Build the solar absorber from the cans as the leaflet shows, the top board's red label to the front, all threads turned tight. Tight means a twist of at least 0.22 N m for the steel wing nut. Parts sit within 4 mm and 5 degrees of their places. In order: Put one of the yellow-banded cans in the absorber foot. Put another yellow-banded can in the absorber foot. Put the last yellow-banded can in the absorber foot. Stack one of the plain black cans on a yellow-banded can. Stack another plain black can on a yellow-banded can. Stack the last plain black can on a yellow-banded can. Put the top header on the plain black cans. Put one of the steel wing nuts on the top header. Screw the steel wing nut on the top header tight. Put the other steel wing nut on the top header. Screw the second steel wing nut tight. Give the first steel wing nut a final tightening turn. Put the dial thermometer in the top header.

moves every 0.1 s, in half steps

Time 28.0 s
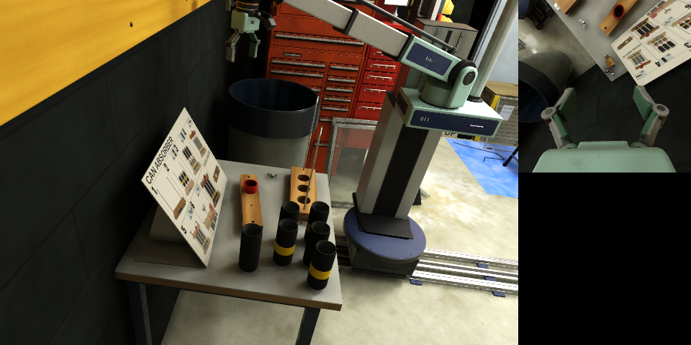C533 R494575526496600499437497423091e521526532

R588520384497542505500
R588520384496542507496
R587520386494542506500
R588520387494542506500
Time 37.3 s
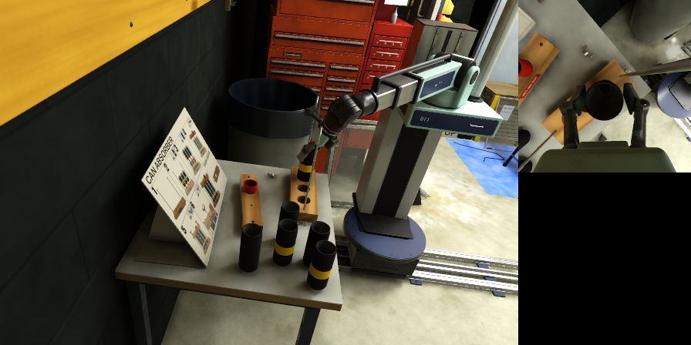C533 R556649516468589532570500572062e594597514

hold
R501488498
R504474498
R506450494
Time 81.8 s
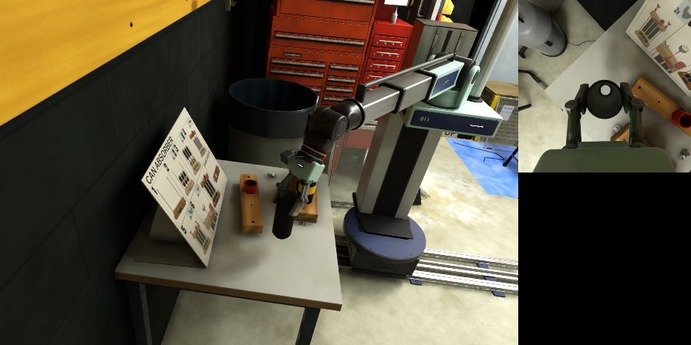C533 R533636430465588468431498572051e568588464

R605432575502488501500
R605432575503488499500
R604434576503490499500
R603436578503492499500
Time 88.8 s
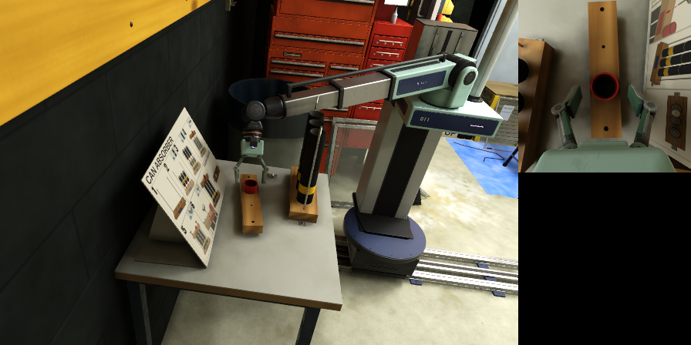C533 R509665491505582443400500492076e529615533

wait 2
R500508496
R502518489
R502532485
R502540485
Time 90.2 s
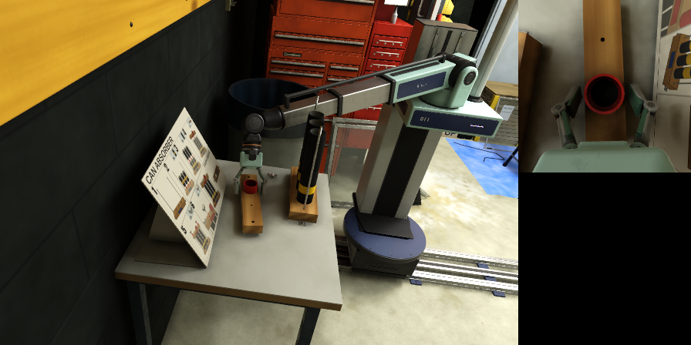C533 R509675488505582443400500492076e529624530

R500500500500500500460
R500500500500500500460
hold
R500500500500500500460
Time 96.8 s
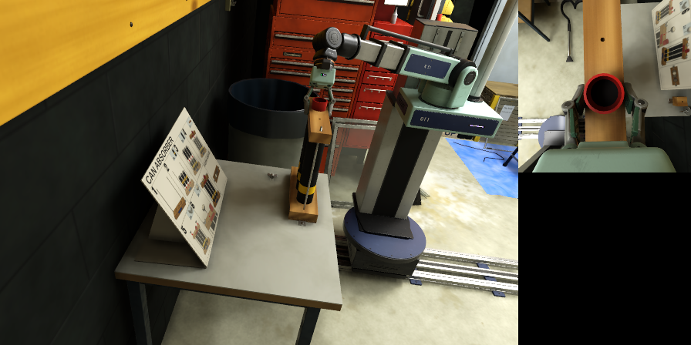C533 R557606509495582442400500509058e582564551

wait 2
R500504500500502500514
hold
R500502500
hold
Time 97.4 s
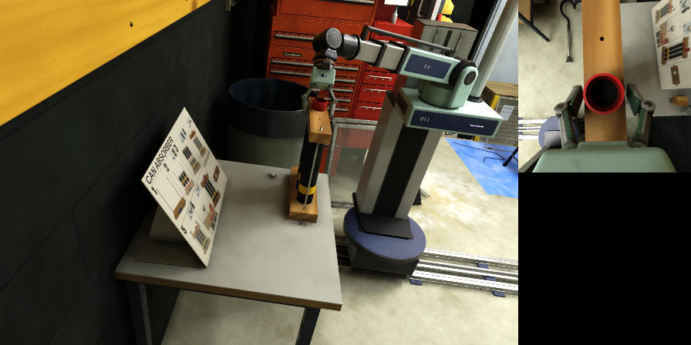C533 R557607509494582443400500510072e583565551

hold
hold
hold
R501488503
R500474504
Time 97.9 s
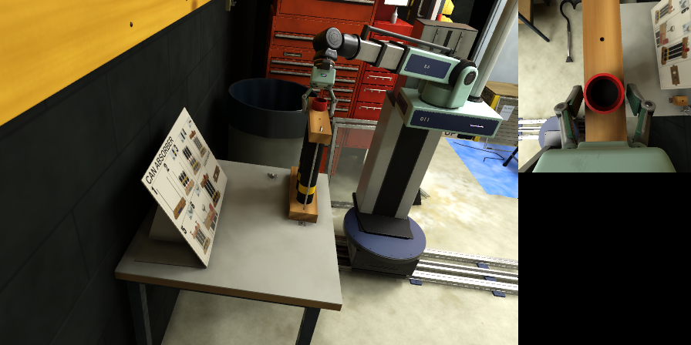C533 R557606509494582442401500510072e583564551

R500448507
R498430515501498498497
R486426540504492498500
R468440567506488494495
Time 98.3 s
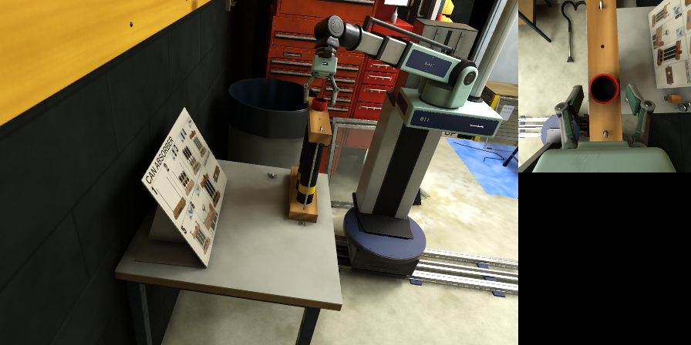C533 R556596511495582443400500509069e582556552

R437470581509488492500
R413502579515494490500
R400534565518500492500
R403558552517504494495
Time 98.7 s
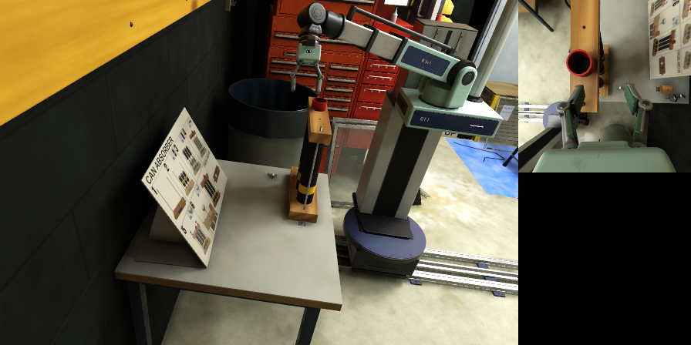C533 R544594524501586449400504505067e567552560

R425584538515504497500
R447606525513504498500
R470626512512504500500
R483638502511506502495
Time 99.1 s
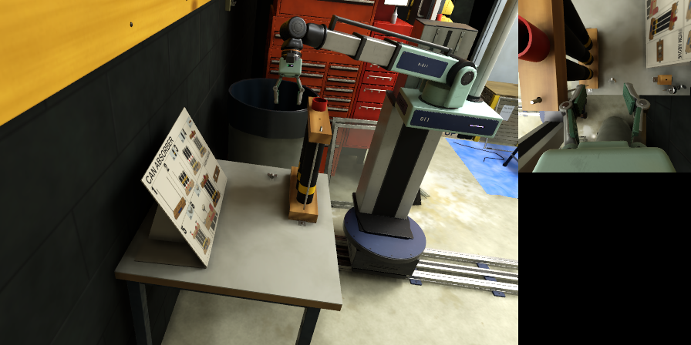C533 R534607528502589455400506507062e556563560

R491644499510506503500
R494644499509506505497
R493644500509506505500
R493644500507506504500
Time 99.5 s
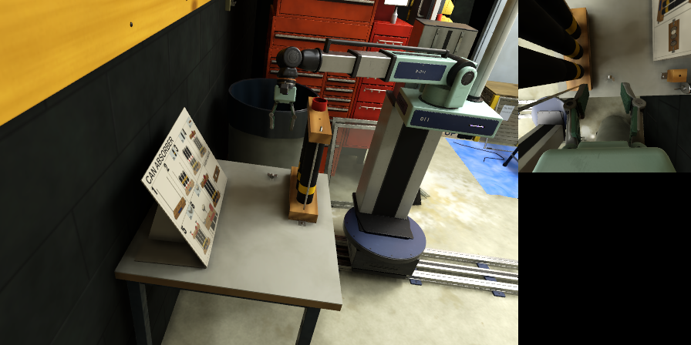C533 R532634528499591460401503511054e557582558

R492644498508506502500
R492642498508504502496
R494632499508504502500
R494618499507504504500
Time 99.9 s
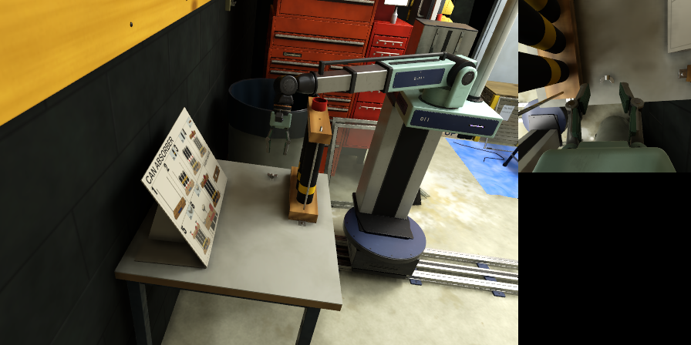C533 R531654528497593463401502513050e556602556

R496588500505504503500
R498560499
R498532499
hold
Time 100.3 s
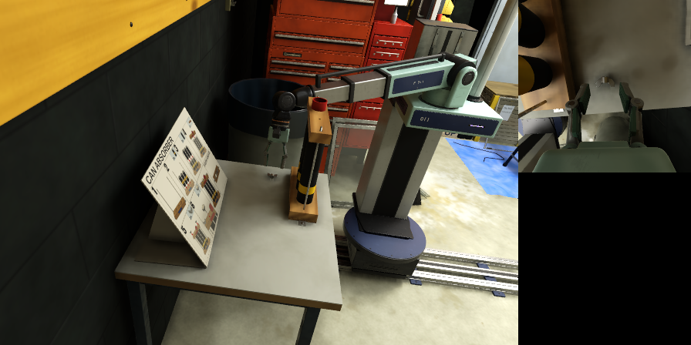C533 R530669528495594465401500515050e557612555

hold
hold
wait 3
R500508500502500501500
R499518497
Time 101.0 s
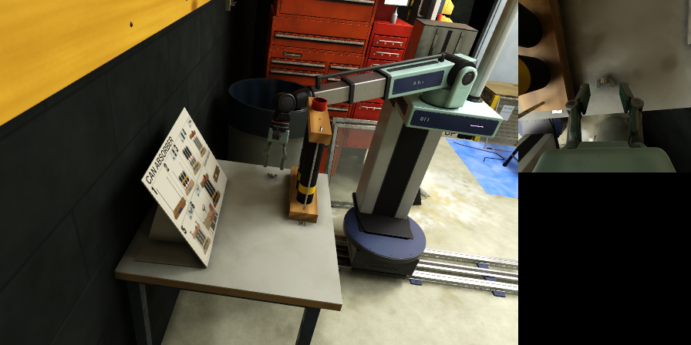C533 R530670528495594466401500515050e557612554

R499528495
R500530493
R499530495
R500526496
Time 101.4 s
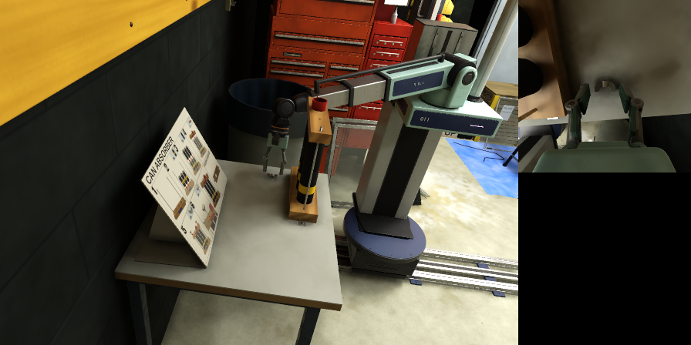C533 R530675527495594466401500515050e556616553

R499520497
R499514497
hold
hold
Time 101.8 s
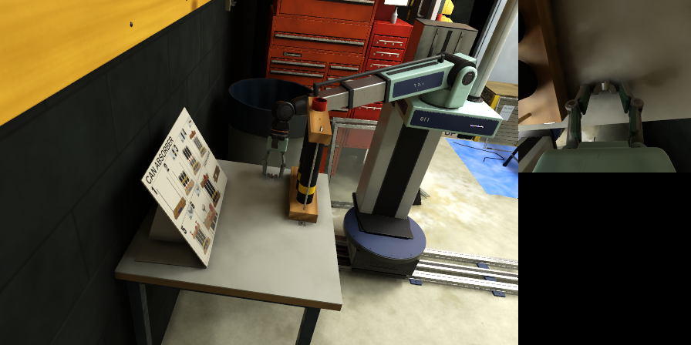C533 R530677526494594466401500515050e556619553

hold
R500500500500500500460
R500500500500500500460
R500500500500500500460
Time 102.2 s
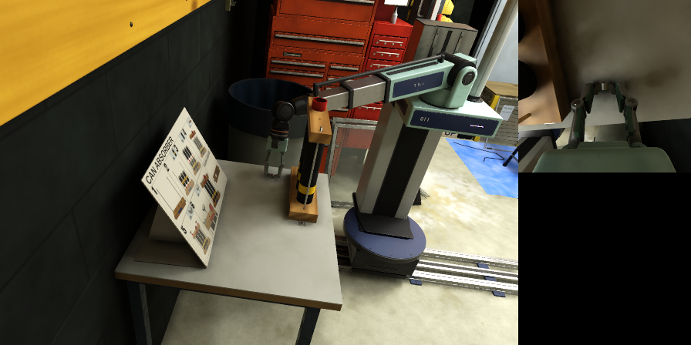C533 R530677526494594466401500515037e556619553

R500500500500500500463
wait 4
R500486500
R499466502
R497434510505490507500
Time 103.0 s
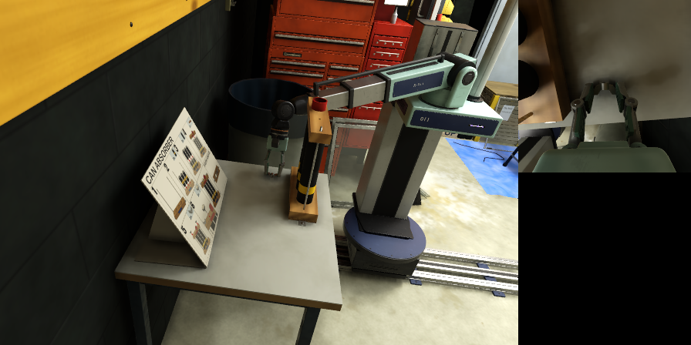C533 R530676526494594466401500515037e556617553

R492408518511480518500
R488386528518466529500
R485374533524458535500
R485368538527454537500
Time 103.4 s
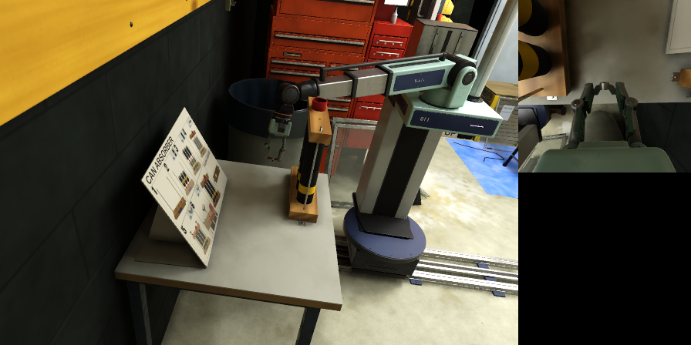C533 R528659530487595472401486499037e559602553

R484366539529452538500
R483366541532452537500
R481366540535452536500
R482366538538452534500
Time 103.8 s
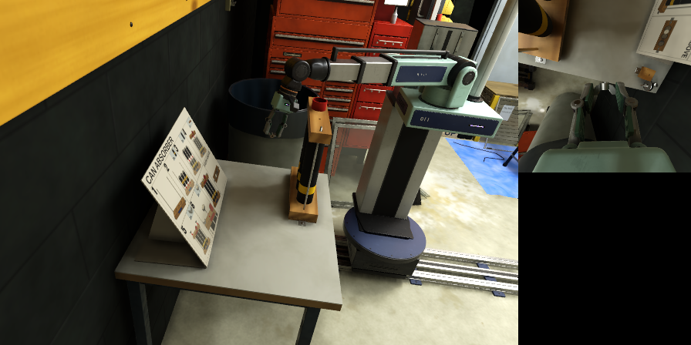C533 R525637537473595483410469469037e564584554

R483366537539454532500
R490370533541454533500
R498376527541456533500
R517388514544460535500
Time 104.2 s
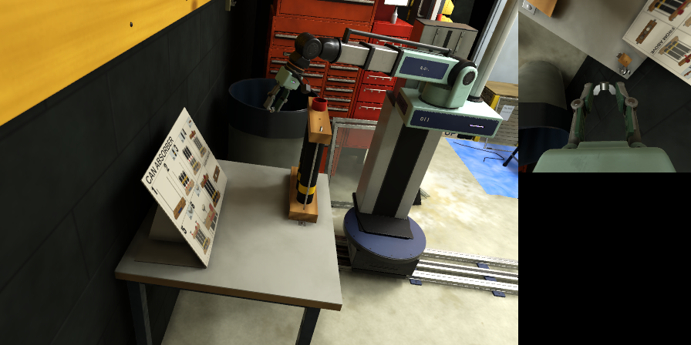C533 R523615542459591495428464440037e570567553

R537400500548464537500
R560418484550468541500
R578430469553470544500
R595442456553474549500
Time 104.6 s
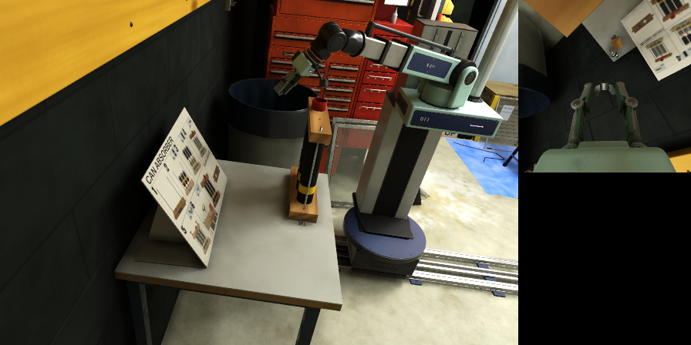C533 R531601541439579508450470419037e588561547

R609448448554478550500
R616452443556480551500
R616456443557484549500
R605464446553486544500
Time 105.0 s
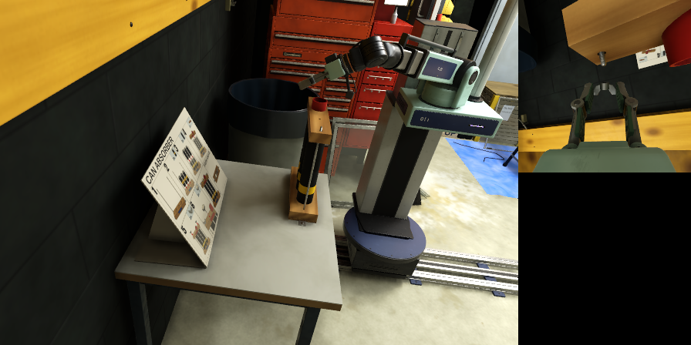C533 R549592533419554521467486407037e615566536

R589476454546490536500
R559496470530494524500
R531510483516498512500
R510514494
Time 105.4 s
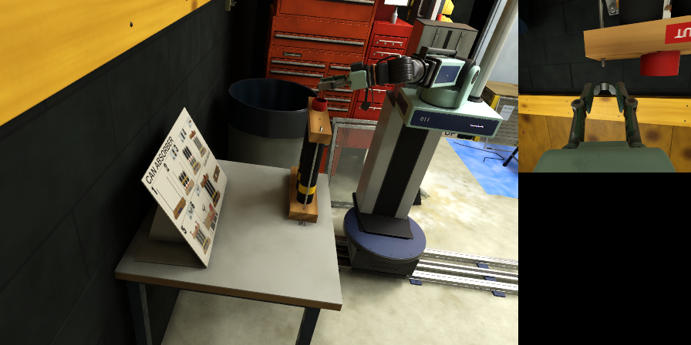C533 R561590527410535526472500404037e630574530

R501510498502500501500
R500504500
hold
hold
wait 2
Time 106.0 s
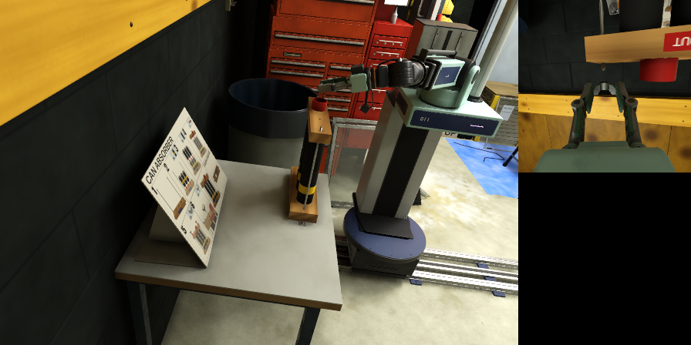C533 R561591527410534527472500404037e630575529

R500502500
R500504500
R500508500
R500512500
R500518500
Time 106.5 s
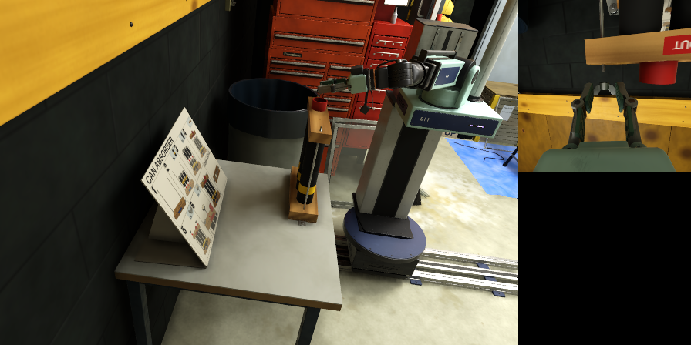C533 R561592527410534527472500404037e630576529

R500520500
R500518500
R500516500
R500512500
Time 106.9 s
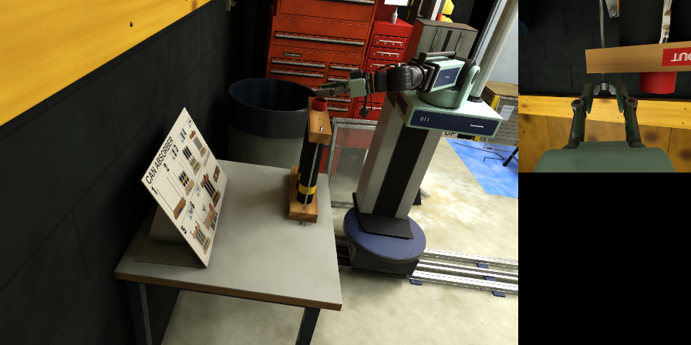C533 R561595527410534527472500404037e630578529

R498510499
R500506500
hold
R500504500
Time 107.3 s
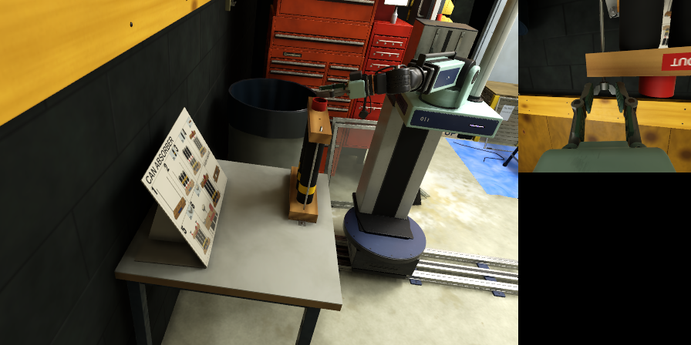C533 R561596527410533527472500404037e630579529

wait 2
R500500500
R500498500
R497496501
hold
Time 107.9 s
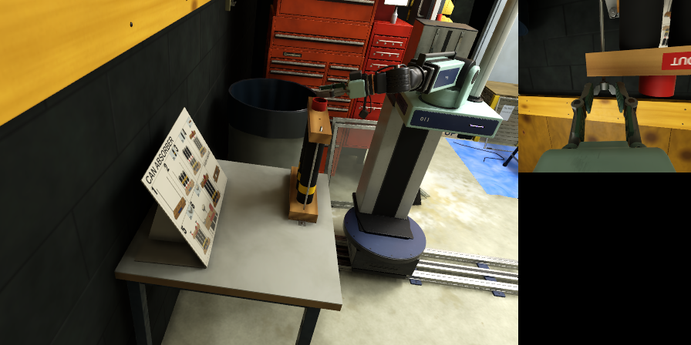C533 R561596527410534527472500404037e630579529

R496500502
R497506501
hold
R500506500
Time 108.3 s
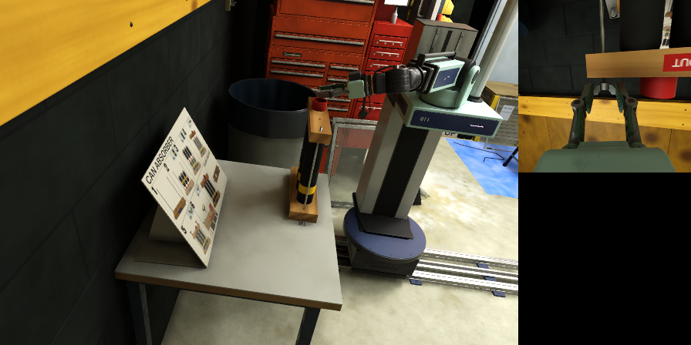C533 R561597527410534527472500404037e630579529

hold
hold
hold
R500502500
R500504500
